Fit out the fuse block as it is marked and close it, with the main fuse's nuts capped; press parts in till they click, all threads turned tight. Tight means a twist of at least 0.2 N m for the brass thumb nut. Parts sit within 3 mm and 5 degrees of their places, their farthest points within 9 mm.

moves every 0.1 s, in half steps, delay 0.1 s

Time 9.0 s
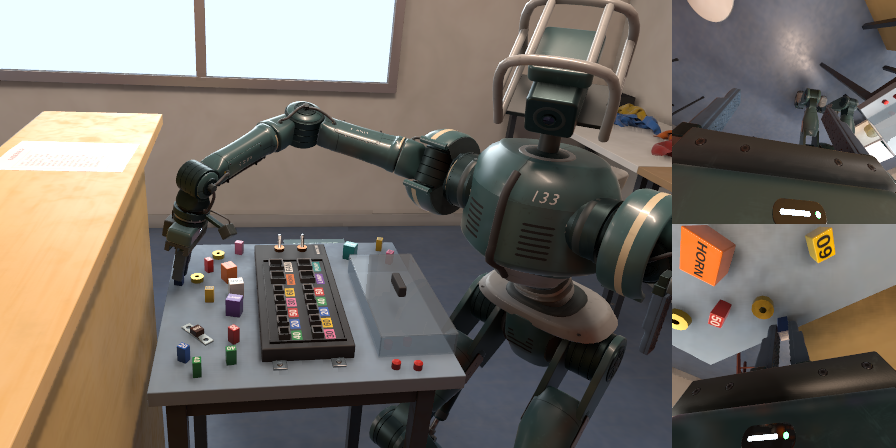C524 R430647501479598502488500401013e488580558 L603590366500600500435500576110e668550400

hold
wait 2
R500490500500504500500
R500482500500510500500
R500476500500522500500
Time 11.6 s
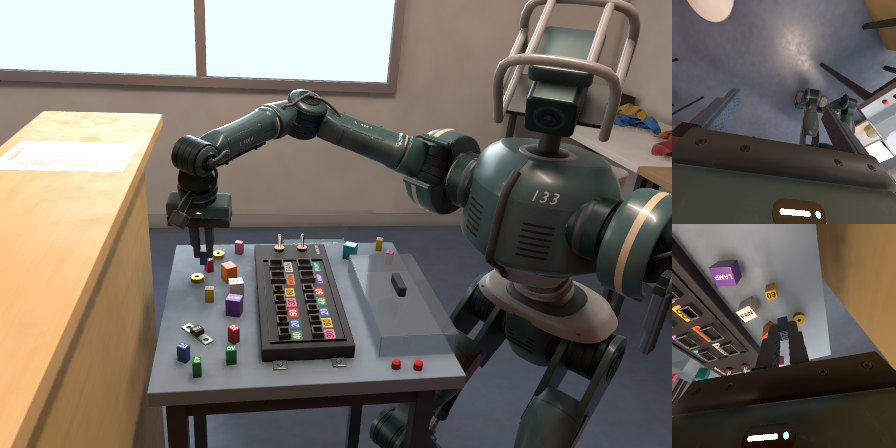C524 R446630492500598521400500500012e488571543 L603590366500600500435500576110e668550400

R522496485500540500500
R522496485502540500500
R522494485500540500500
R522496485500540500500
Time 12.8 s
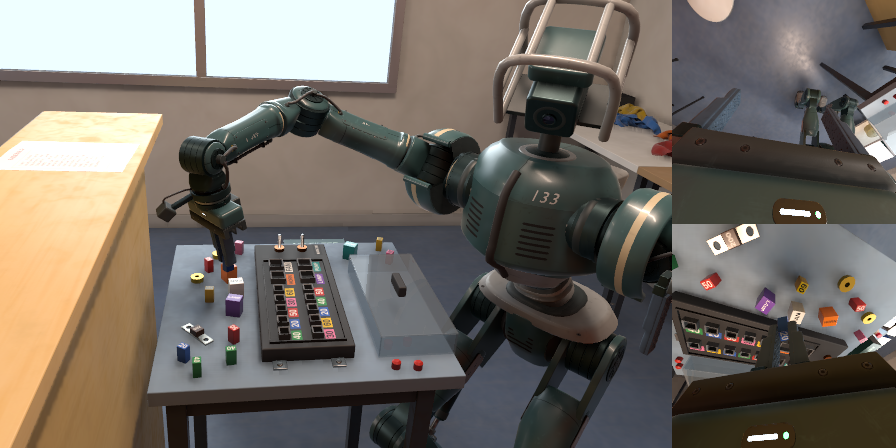C524 R458627483515598514431500572012e489568540 L603590366500600500435500576110e668550400

hold
hold
R508500494500516500500
R518498487500534500500
R523498483500542500500
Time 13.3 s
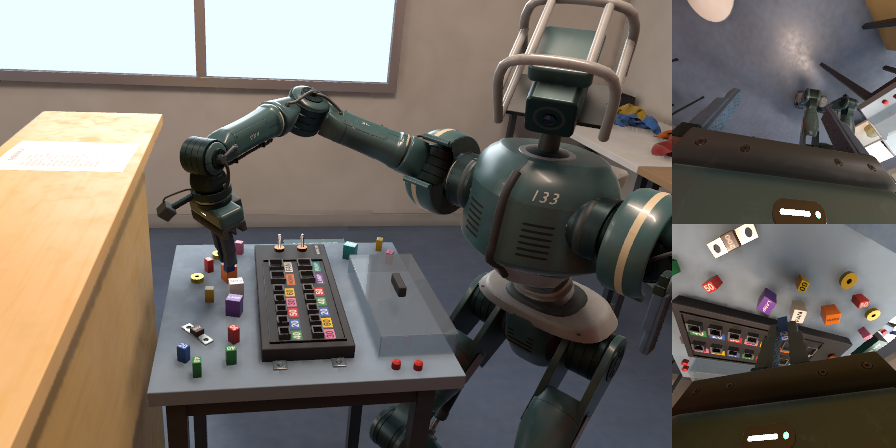C524 R459627482516598513437500578012e489568540 L603590366500600500435500576110e668550400

R523498483500540500500
R521500483500540500500
R521498483500540500500
R520498485500540500500e498508510
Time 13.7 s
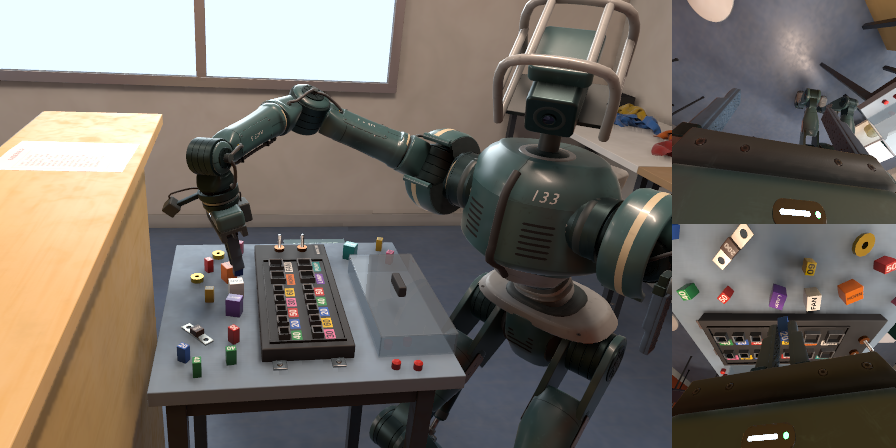C524 R463627479519598509459500591012e489567540 L603590366500600500435500576110e668550400

R522498485500540500500
R520500485500540500500
R521500483500540500500
R521500483500540500500
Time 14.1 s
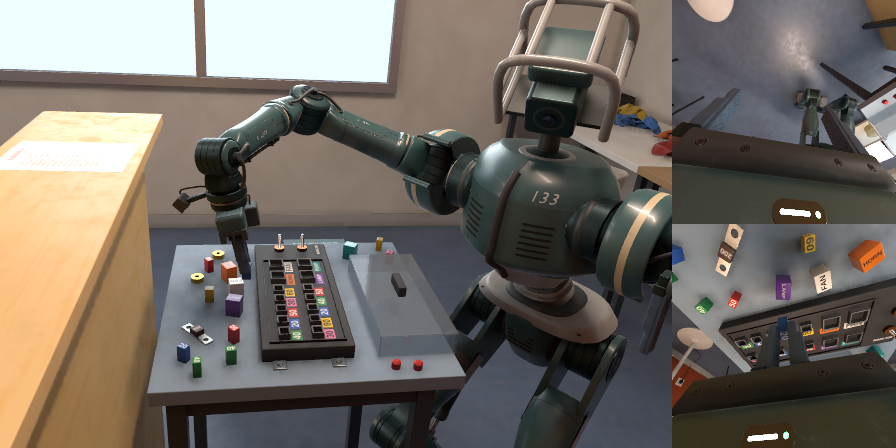C524 R468627476520598503487500599012e489568542 L603590366500600500435500576110e668550400

R521500483500540500500
R521500483500542500500
R521500483500542500500
R521500483500540500500
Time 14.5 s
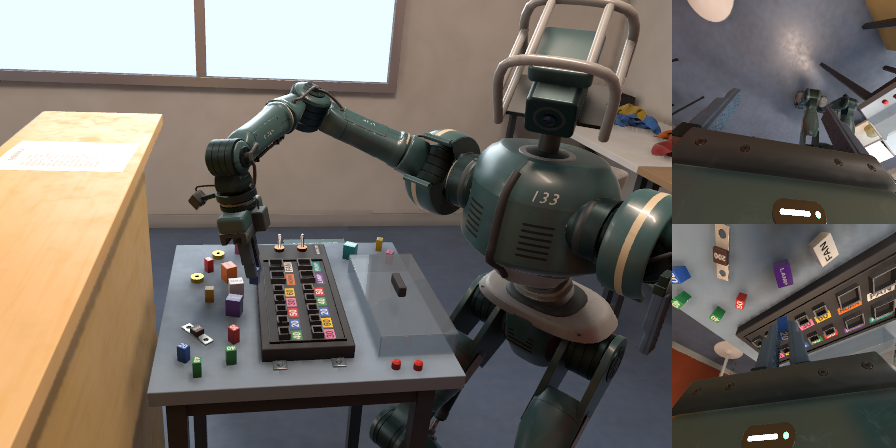C524 R473627472520598496521500598012e490567543 L603590366500600500435500576110e668550400

R519500483500540500500e500502510
R519502483500540500500e500504512
R518502485500540500500
R519502483500540500500
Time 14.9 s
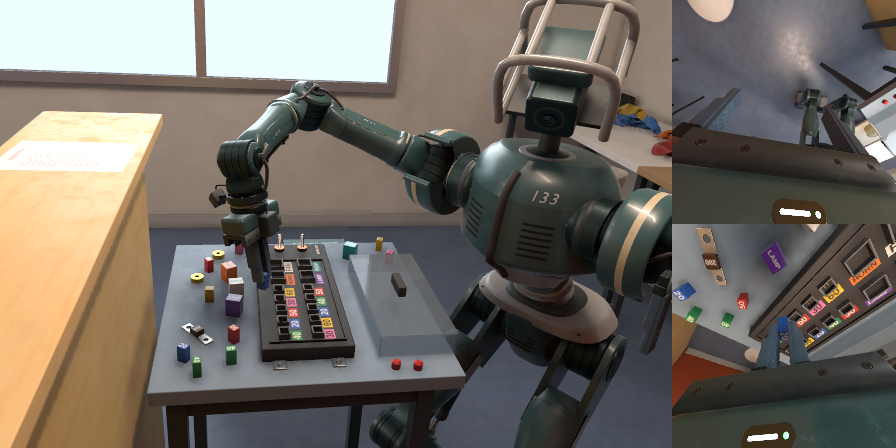C524 R476627468519598491545500589012e490567545 L603590366500600500435500576110e668550400

R519502483500540500500
R520504485500540500500
R518504485500540500500
R518504485500540500500e500500502
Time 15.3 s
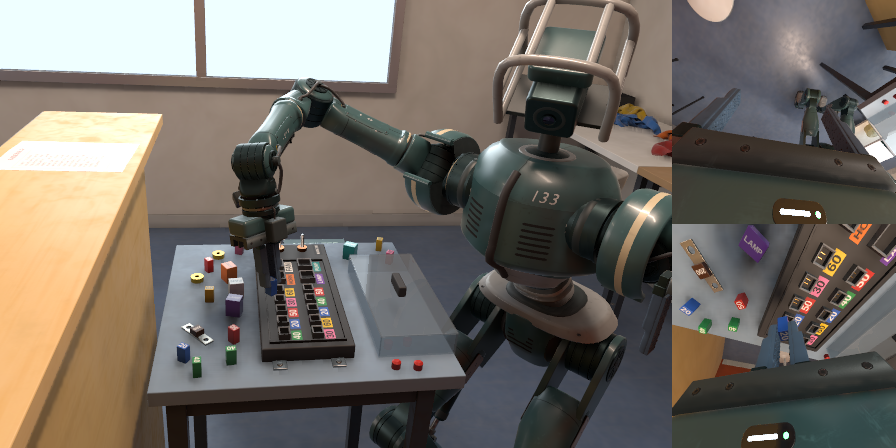C524 R481628465515598485572500570012e491565545 L603590366500600500435500576110e668550400

R518506485500540500500e498504502
R516510484500540500500
R516512486500540500500
R512514488500540500500
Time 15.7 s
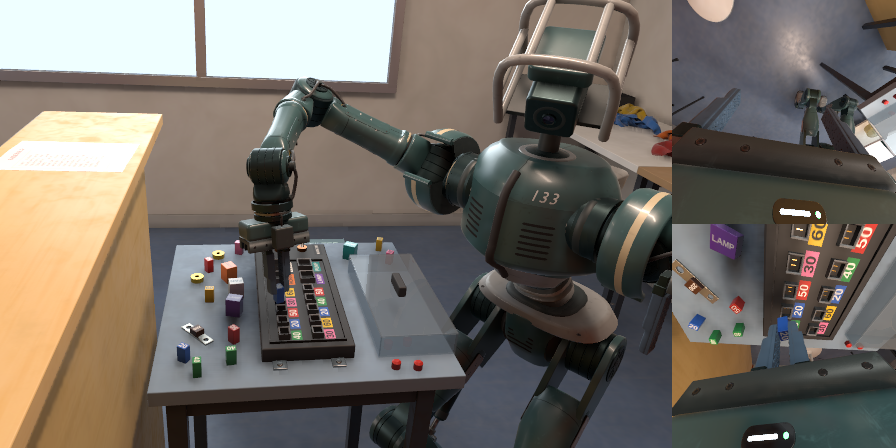C524 R484629461510598482589500546012e491564545 L603590366500600500435500576110e668550400

R510518490500540500500
R506520492500536500500
R502520496500530500500
R500518500500518500500
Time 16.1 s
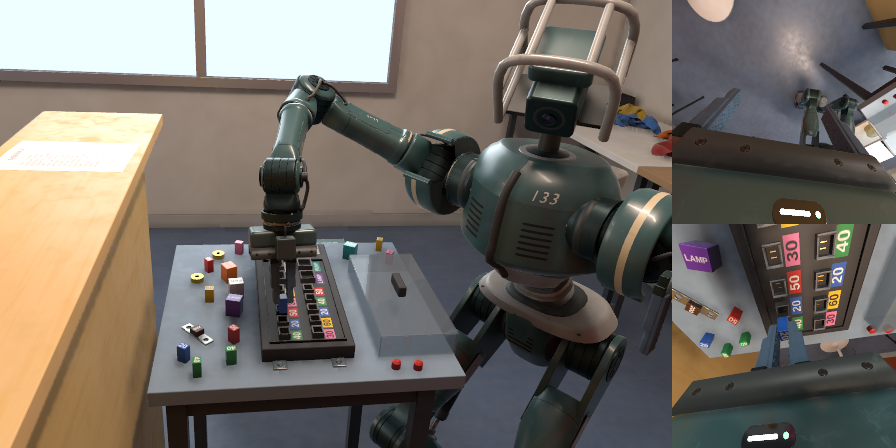C524 R486633459505598480598500520012e491563544 L603590366500600500435500576110e668550400

R500514500
R500508500
hold
hold
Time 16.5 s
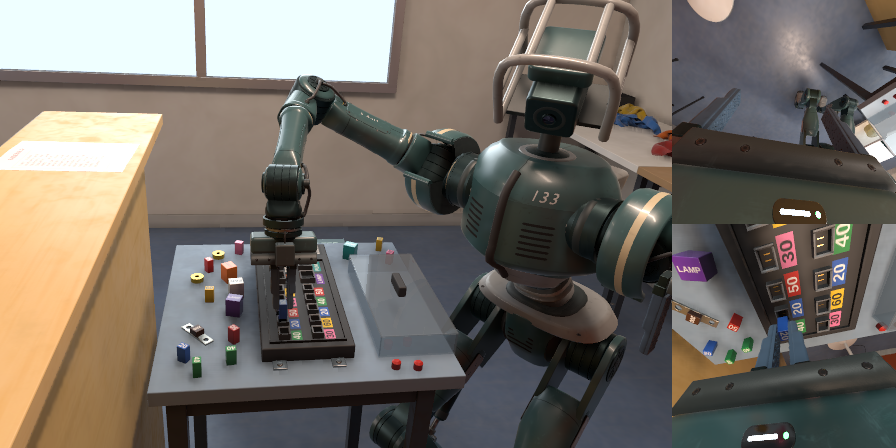C524 R486636459503598480599500515012e491563543 L603590366500600500435500576110e668550400

hold
R500506504
R502512506498500502500
R502520506
R500524502500500500500
R500528500
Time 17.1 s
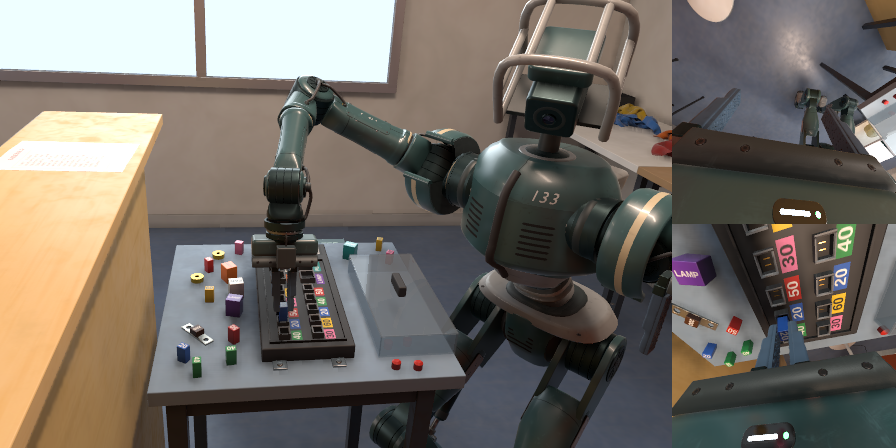C524 R486638460502598479599501515013e491563544 L603590366500600500435500576110e668550400

R500532500
R500534500
R500534500
R500532500
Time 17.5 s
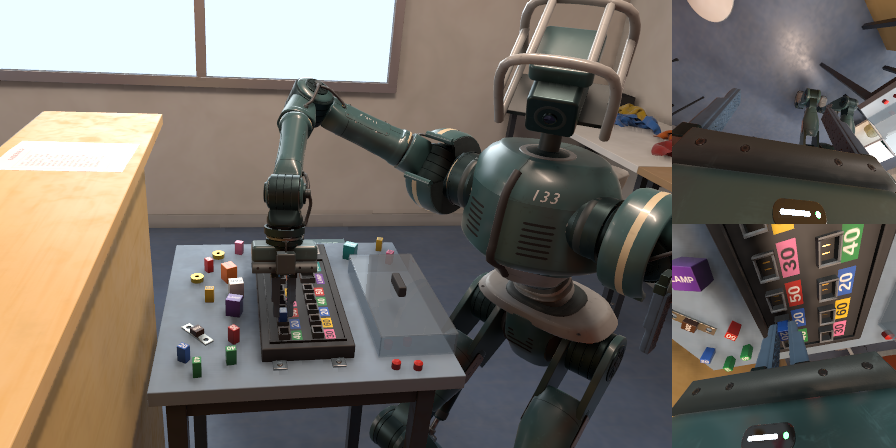C524 R486641460502598479599501515013e490565544 L603590366500600500435500576110e668550400

hold
hold
R500516500
R500502500502500498510
R500498500502500500509
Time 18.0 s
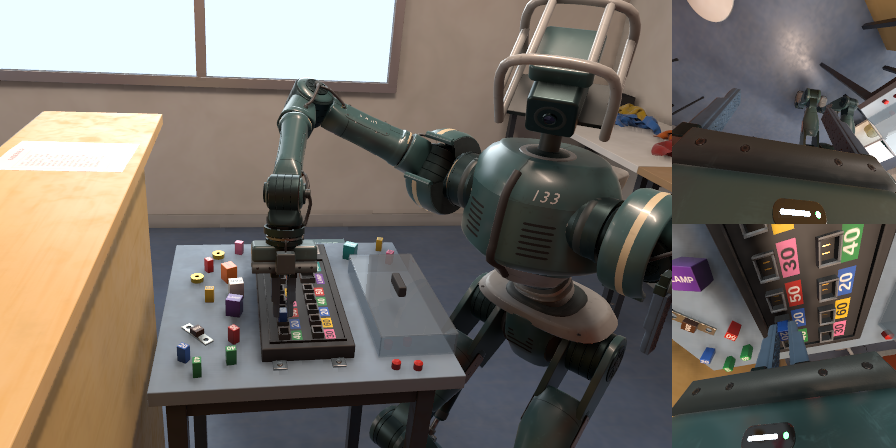C524 R486641460503598479599500515013e490565544 L603590366500600500435500576110e668550400

R500496498
hold
R500498500
R500484500500498500500
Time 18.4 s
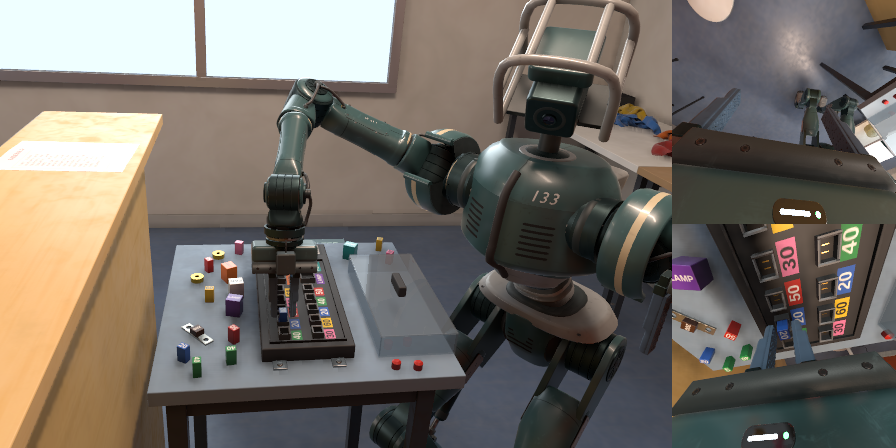C524 R486640460502598479599501515021e491564544 L603590366500600500435500576110e668550400

R500470500500494500500
R498470498502484500500
R496482498506474500507
R494490496506466500500
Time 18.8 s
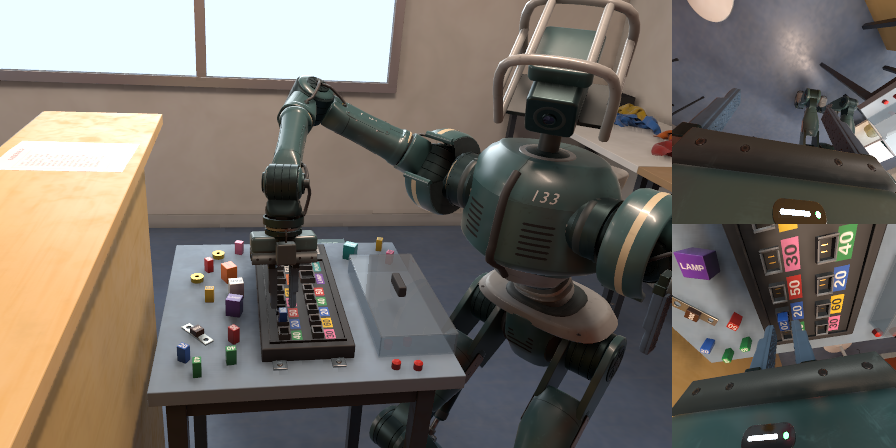C524 R486635460504598481597501523022e491563544 L603590366500600500435500576110e668550400

R492490494506466502500
R488492492506466502500
R486494490506466504500
R486496492506466504500
